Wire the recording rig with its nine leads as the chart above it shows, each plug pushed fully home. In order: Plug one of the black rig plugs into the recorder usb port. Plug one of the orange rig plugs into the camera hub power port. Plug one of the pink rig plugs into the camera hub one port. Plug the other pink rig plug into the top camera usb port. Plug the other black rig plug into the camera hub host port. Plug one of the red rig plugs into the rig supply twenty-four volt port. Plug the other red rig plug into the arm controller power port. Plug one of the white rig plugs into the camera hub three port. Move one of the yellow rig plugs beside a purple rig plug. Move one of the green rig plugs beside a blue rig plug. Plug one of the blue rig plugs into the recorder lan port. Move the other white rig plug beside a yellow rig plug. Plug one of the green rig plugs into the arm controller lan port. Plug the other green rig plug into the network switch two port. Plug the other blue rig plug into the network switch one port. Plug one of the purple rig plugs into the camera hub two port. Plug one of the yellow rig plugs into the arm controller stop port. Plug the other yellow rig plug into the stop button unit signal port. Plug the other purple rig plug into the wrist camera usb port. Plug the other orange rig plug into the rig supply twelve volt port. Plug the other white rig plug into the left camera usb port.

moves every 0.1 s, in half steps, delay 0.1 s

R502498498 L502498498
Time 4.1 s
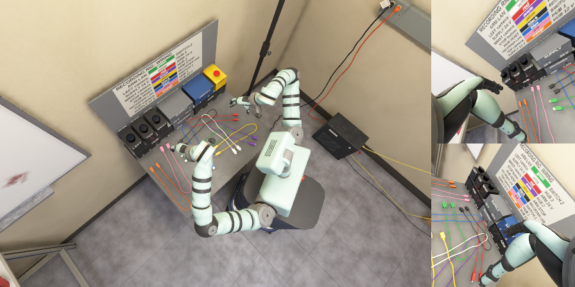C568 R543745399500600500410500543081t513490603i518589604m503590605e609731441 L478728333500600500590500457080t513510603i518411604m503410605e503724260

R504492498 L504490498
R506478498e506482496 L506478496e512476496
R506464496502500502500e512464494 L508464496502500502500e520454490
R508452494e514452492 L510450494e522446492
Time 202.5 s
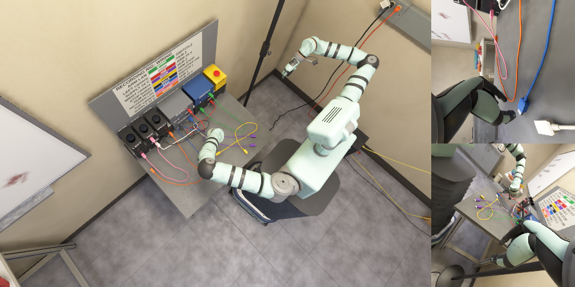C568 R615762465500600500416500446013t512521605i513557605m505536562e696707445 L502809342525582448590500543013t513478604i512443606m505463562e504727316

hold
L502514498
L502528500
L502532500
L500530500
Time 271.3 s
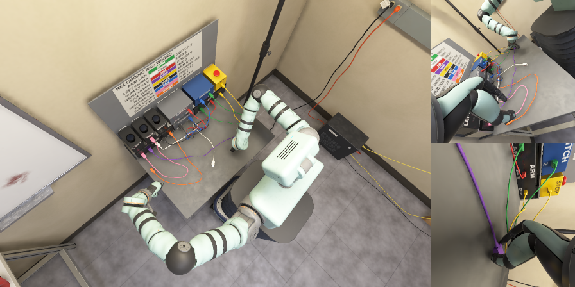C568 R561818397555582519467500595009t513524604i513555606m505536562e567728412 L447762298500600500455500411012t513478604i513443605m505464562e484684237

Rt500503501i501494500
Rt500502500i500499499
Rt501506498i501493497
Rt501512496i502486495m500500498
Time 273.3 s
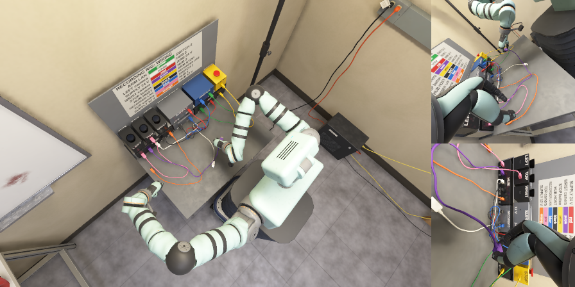C568 R519784369518582555405501530005t513527604i515551605m506538553e556713400 L447762298500600500455500411012t513478604i513443605m505464562e484684237

R422462467500436502500
R418468473500438502500
R414478483498440502500
R408488495498442502500
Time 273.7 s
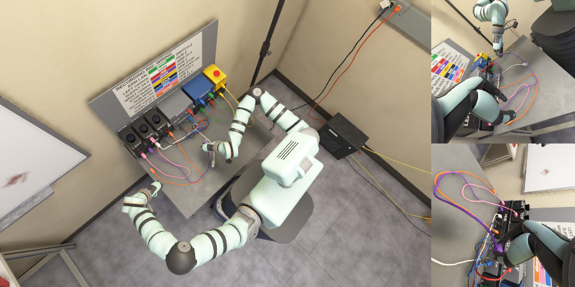C568 R500777362492582557401501483005t513527604i515551605m506537553e559721405 L447762298500600500455500411012t513478604i513443605m505464562e484684237

R404496507498444504500
R402502513498448504500t504516494
R404506517500452502500
R410510523500460502500e484508484
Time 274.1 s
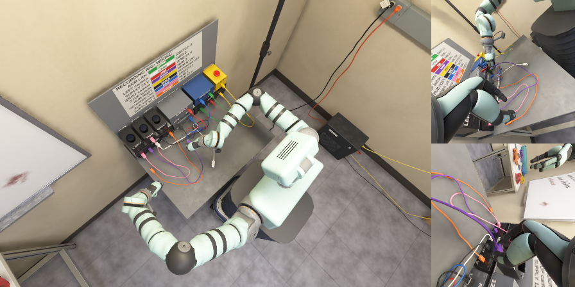C568 R475777363469582548418502443004t513527604i515551606m506537553e560727406 L447762298500600500455500411012t513478604i513443605m505464562e484684237

R418516531498470504500e482510480
R430524539498484504500
R443530545500494504500
R453530545
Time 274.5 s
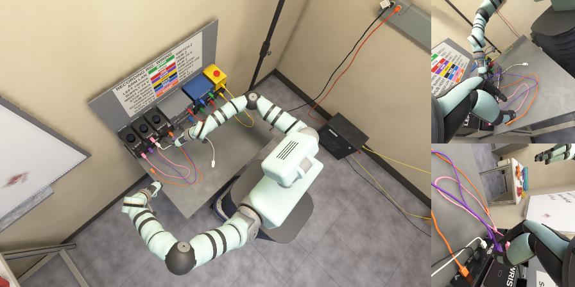C568 R460781369462582543427501432004t514527604i515551606m506537553e556728402 L447762298500600500455500411012t513478604i513443605m505464562e484684237

R460526540
R472516530
R486508520
R496502512
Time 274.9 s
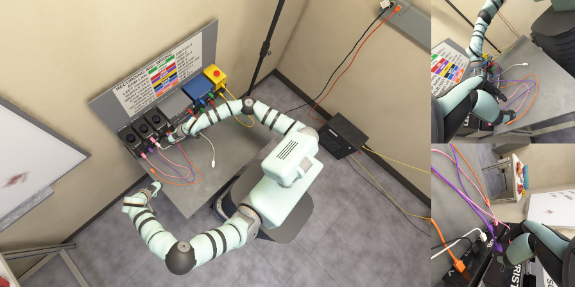C568 R451786376461582542427500432004t514527604i515551606m506537553e553732397 L447762298500600500455500411012t513478604i513443605m505464562e484684237

R502500506t503513496i500486494
Rt502508498i499491497
R504498500t502506499i499493498
hold
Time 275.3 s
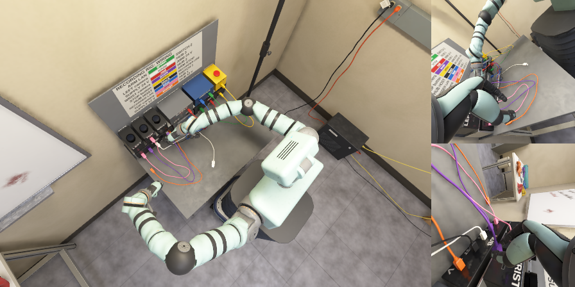C568 R451786377460581542427500432005t516526604i513551605m506537553e552733396 L447762298500600500455500411012t513478604i513443605m505464562e484684237

Rt500507498
R506496500i501493498
hold
hold
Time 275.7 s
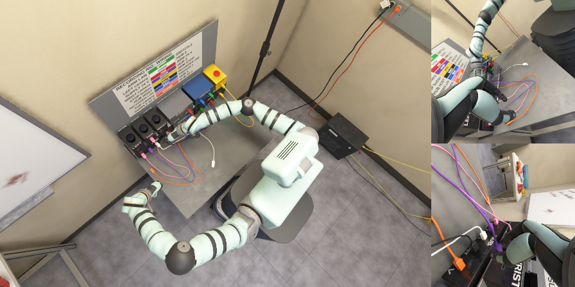C568 R451786377460581543427500432006t516526604i513551606m506537553e552733396 L447762298500600500455500411012t513478604i513443605m505464562e484684237

hold
R496496504500498500500
R488494508502494500500t498507498
R486494510502494500500
R488494508500494500500i501492497
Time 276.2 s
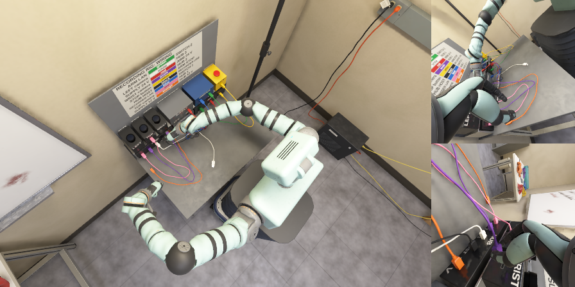C568 R449786378460581542428501430006t515526604i513551606m506537553e552733395 L447762298500600500455500411012t513478604i513443605m505464562e484684237

R494496506t500509497i502490496
Rt500508498i501492497
Rt500507498i501493498
hold
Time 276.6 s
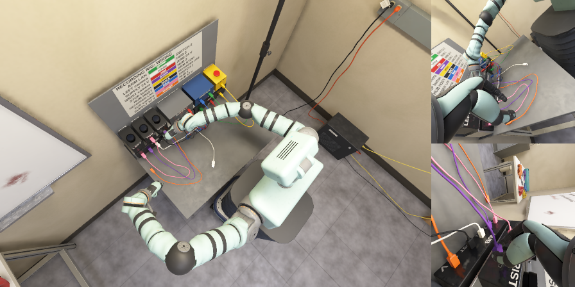C568 R447786379459581541430501428006t514526604i513551605m506537553e550735393 L447762298500600500455500411012t513478604i513443605m505464562e484684237

hold
hold
R502496504500504500500
R498496508500506502500
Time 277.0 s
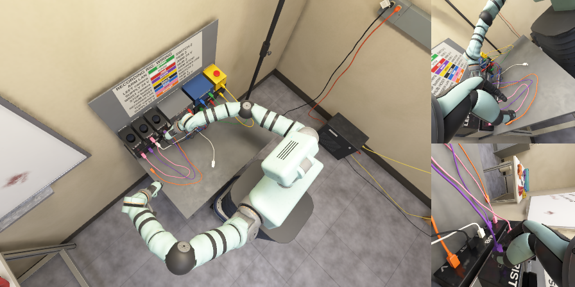C568 R447786379459581541430501428006t514526604i513551605m506537553e550735393 L447762298500600500455500411012t513478604i513443605m505464562e484684237

R496496510498506502500
R496496510
R498494508
R500494508
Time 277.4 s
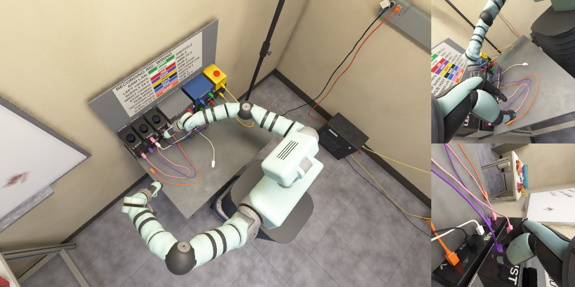C568 R445786381460582542428500431006t514526604i513551605m506537553e550735392 L447762298500600500455500411012t513478604i513443605m505464562e484684237

Rt499508498i502491497
Rt498510497i502489496
Rt498512497i502487496
Rt499514495i502486495
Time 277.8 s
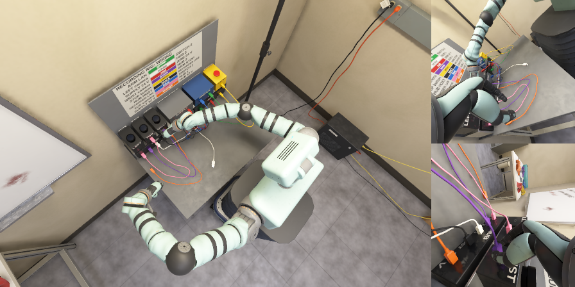C568 R445786382460582542428500431005t515526604i514551605m506537553e549735391 L448762298500600500455500411012t513478604i513443605m505464562e484684237

R502496506t499519493i503481492
R502496510t501530486i505471484m500500501
R500498512t502533482i507467479
R498500516t502534482i507466479
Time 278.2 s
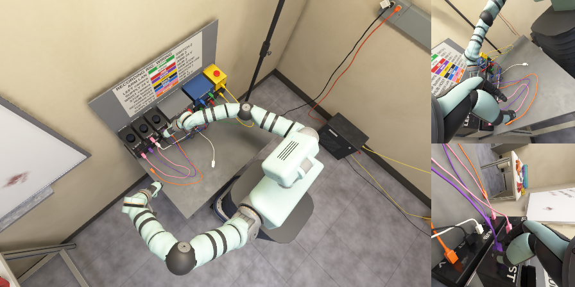C568 R445785382460582542428500431004t515527604i514550605m506537553e549735391 L448762298500600500455500411012t513478604i513443605m505464562e484684237

R498500518m500500499
R498500522
R498500524
R496502522
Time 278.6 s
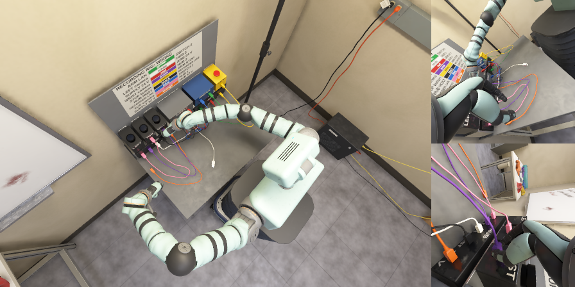C568 R444785383460582541428499431003t516528604i513551605m506537553e549736390 L448762297500600500455500411012t513478604i513443605m505464562e484684237

R496502514
R502498506
R506498500
hold
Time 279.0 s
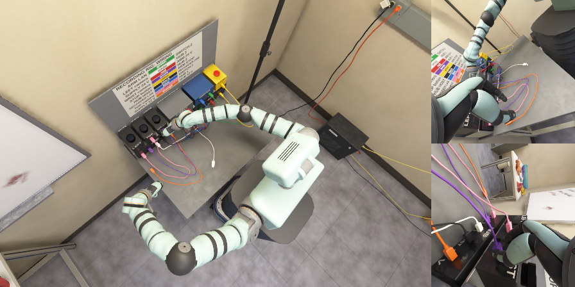C568 R444786383460582541428500431003t515528604i513550605m506537552e549737390 L448762298500600500455500411012t513478604i513443605m505464562e484684238

R504496502
hold
hold
Rt503526488i506473486
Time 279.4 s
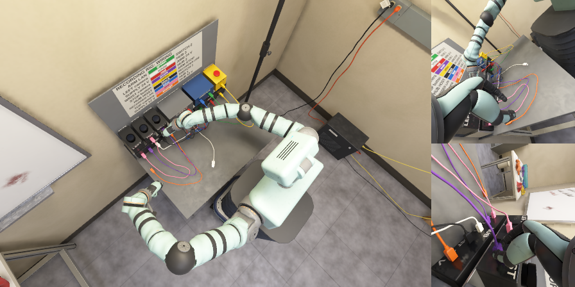C568 R444786383460582542428500431003t514528604i513550605m506537552e549736391 L447762298500600500455500411012t513478604i513443605m505464562e484684237

Rt501510497i502490497
Rt500499500i500501500
Rt500499500i500501500
Rt500499500i500501500
Rt500498500i500502500
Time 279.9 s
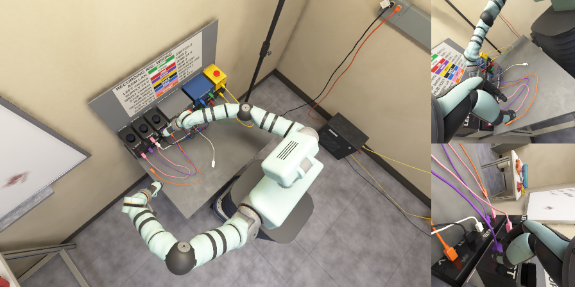C568 R444786383460582542428500431007t515526604i513553605m506537552e549736391 L447762298500600500455500411012t513478604i513443605m505464562e484684237

Rt499495500i499504500m500500502
Ri500505500m500500505
Rt499498500i500502500m500500506
Rm500499506
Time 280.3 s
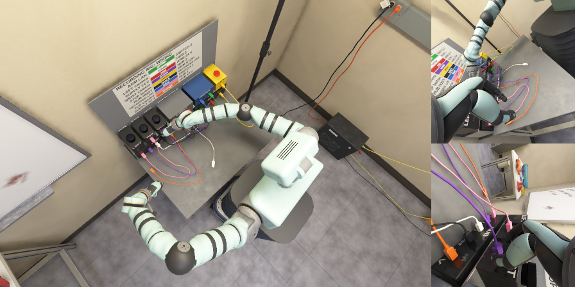C568 R444786384460581542427500431013t514521604i513557606m506537556e549736391 L447762298500600500455500411012t513478604i513443605m505464562e484684237

R506494498t499500500m500500502
R510486494m500500502e500486504
R518476488m500500502
R530470478m500500503
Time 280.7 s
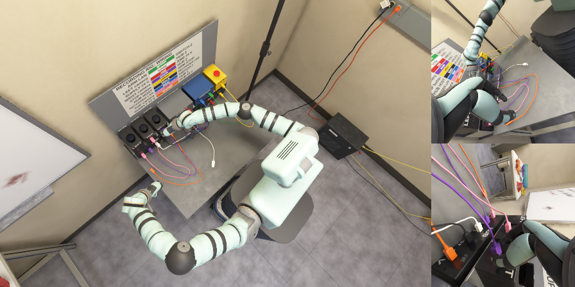C568 R445784383460581542427500431013t513521604i513557605m506537560e549734391 L447762298500600500455500411012t513478604i513443605m505464562e484684237

R546468473498500498500
R564474467496502494500
R580482467494504492500
R594486481492504492500
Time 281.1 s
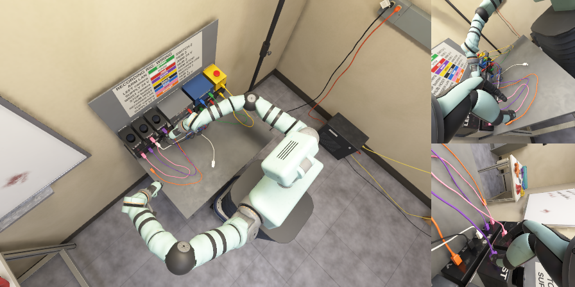C568 R456779376462583541427500432013t513521604i513557605m506537562e554727399 L447762298500600500455500411012t513478604i513443605m505464562e484684237

R602486501492502492500
R608484523490502492500
R610482539490504492500
R613482547492504492500e593468553
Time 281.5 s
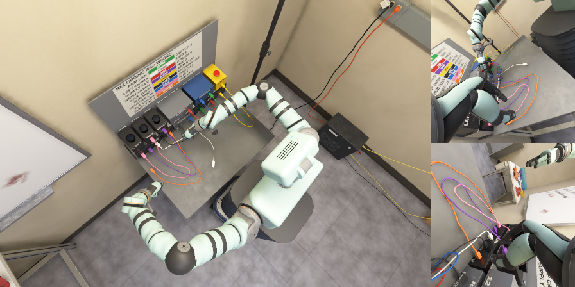C568 R478776378467587537425499434013t513521604i513557605m506537562e568721413 L447762298500600500455500411012t513478604i513443605m505464562e484684237

R613480549492504490500
R613480549492504490500
R613482549492502490500
R613482549492502492500
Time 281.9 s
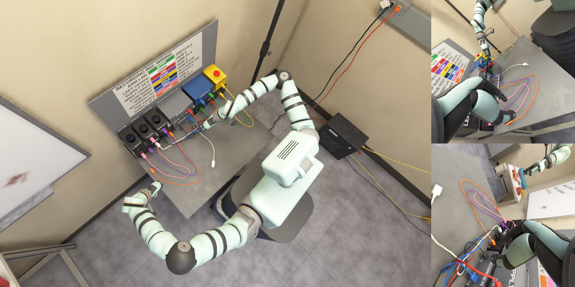C568 R502772389472590533423500436013t513521604i513557605m506537562e591715423 L447762298500600500455500411012t513478604i513443605m505464562e484684237

R613482549492504492500
R613482549492504490500
R613482549492504492500
R611482549492504492500
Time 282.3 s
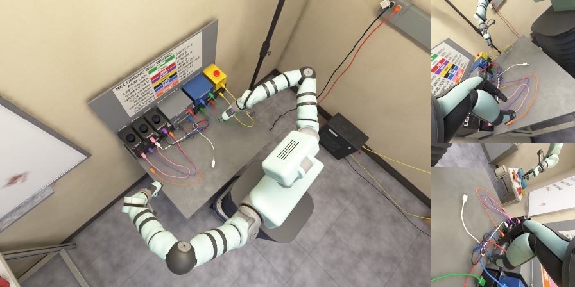C568 R526769399477593528422500438013t513521604i513557605m506537562e617710426 L448762298500600500455500411012t513478604i513443605m505464562e484684237

R611480549490504492500
R611480549490502492500
R611482549492502492500
R611482549492504492500
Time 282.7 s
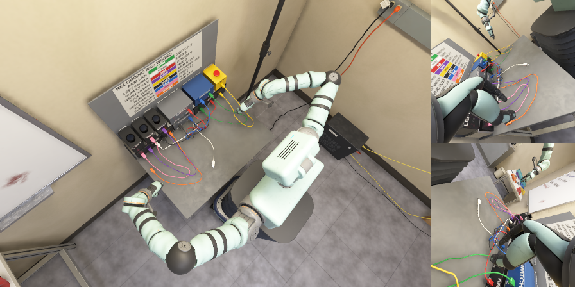C568 R551765410482596523420499440013t513521604i513557605m506537562e644707418 L448762298500600500455500411012t513478604i513443605m505464562e484684237

R609482547492504492500
R590482539494502494500
R568486529494502494500
R538492518
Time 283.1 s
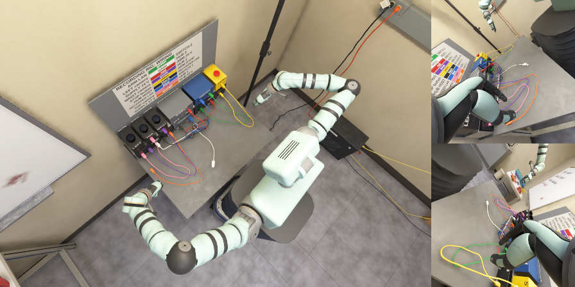C568 R572762419486597518418499442013t513521604i513557605m506537562e662704406 L448761298500600500455500411012t513478604i513443605m505464562e484684237

R514496508
hold
hold
hold
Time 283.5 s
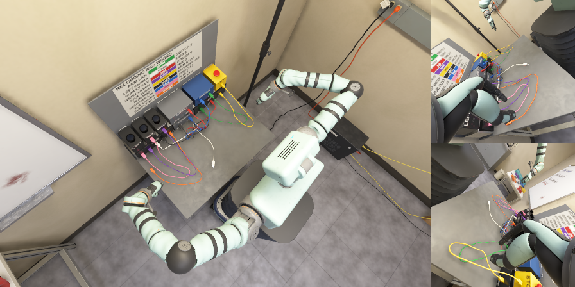C568 R575762421488598517418500442013t513521604i513557605m506537562e664703403 L448762298500600500455500411012t513478604i513443605m505464562e484684237

hold
hold
R500498498
hold
hold
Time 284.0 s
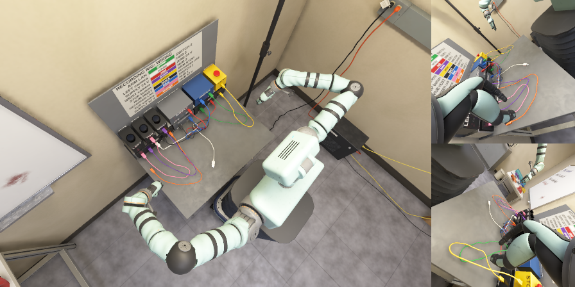C568 R575762420488598517418500442013t513521604i513557605m506537562e664703403 L448762298500600500455500411012t513478604i513443605m505464562e484684237

hold
L500496496
L494494492502498502500
L482492482506494506500
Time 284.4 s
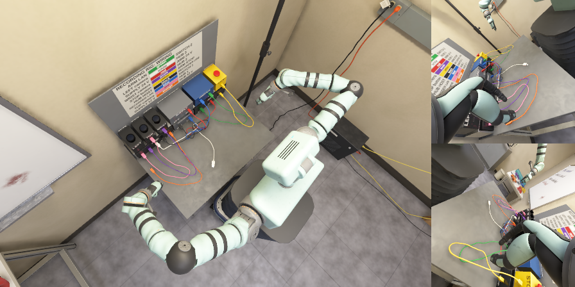C568 R575762420488598517418500442013t513521604i513557605m506537562e664703403 L447761298500600500455500411012t513478604i513443605m505464562e484684237

L470488468510490510500e508506472
L460486456514488514500e512508462
L451488449516484516500e509518452
L447496441518482516500e509528446
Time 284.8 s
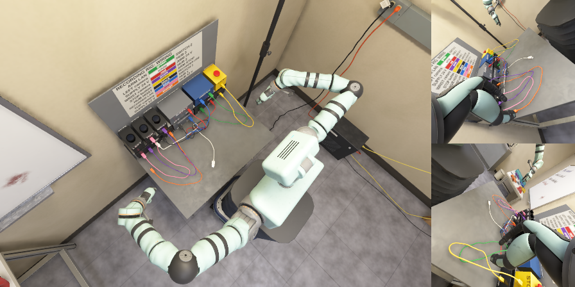C568 R575762421488598517418500442013t513521604i513557605m506537562e664703403 L439759291491599509462505407012t513478604i513443605m505464562e486686231

L445508439520482516500e505540444
R500496498 L447524445522482516500e501552444
L453542455522484514500e495564450
L460560472520486512500e486576460
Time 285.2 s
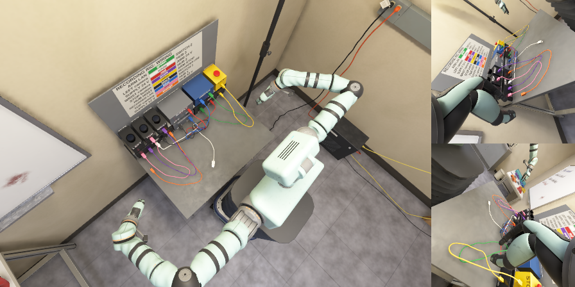C568 R575761420488598517418500442013t513521604i513557605m506537562e664703403 L427763279478595523474517405012t513478604i513443605m505464562e487695218

L470574498518492508500e478582476
L480586528516498508500e468580496
L491592554512504508500e458580516
L501586582508512508500e454572535
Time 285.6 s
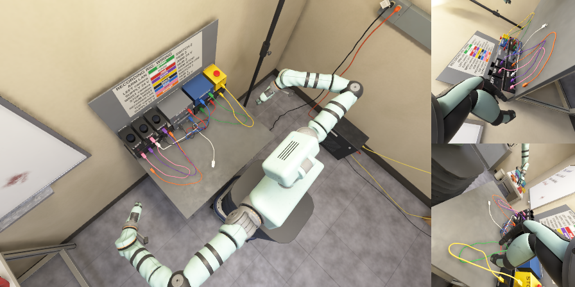C568 R574761420488598517418500442013t513521604i513557605m506537562e664703403 L420781282472590534477528407012t513478604i513443605m505464562e482712213

L511580600504516510500e449560553
Re502504500 L519568612498522514500e449544569
L525552614494526516500e453530577
L525538608492526518500e457516582
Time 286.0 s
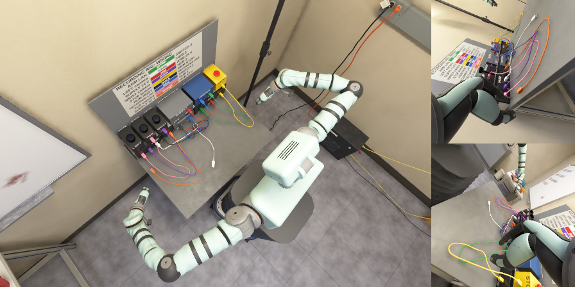C568 R574762420488598517418500442013t513521604i513557605m506537562e664704403 L423800308470587540458526413012t513478604i513443605m505464562e469728228

L523524598490526522500e465496582
L519516582488526524500e471488580
L515504568488524522500e479484570
L511498552490520520500e485480562
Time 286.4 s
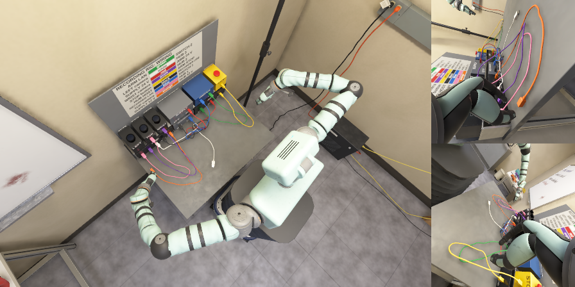C568 R575762420488598517418500442013t513521604i513557605m506537562e664704403 L427804327464584540439511422012t513478604i513443605m505464562e462726245

L506496538492516518500e491482548
L502494526494510514500e494488534
L500494514496506508500e496494522
Le498496512
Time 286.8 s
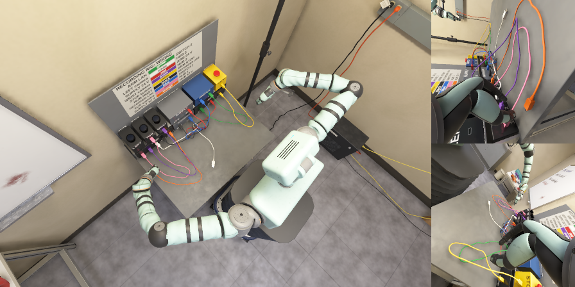C568 R575762420488598517418500442013t513521604i513557605m506537562e664704403 L427803333459582540431501427012t513478604i513443605m505464562e461723252

L502498498
hold
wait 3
L500498498
L498498496
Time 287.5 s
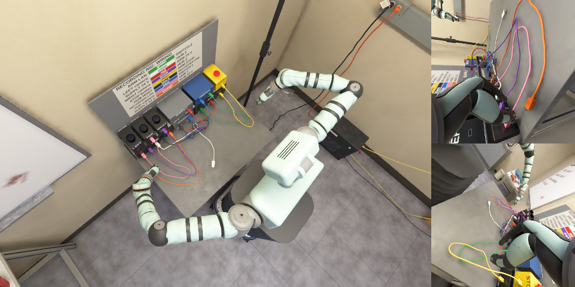C568 R575762420488598517418500442013t513521604i513557605m506537562e664704403 L427804333459582539431500428012t513478604i513443605m505464562e461722253

hold
hold
hold
L500514498
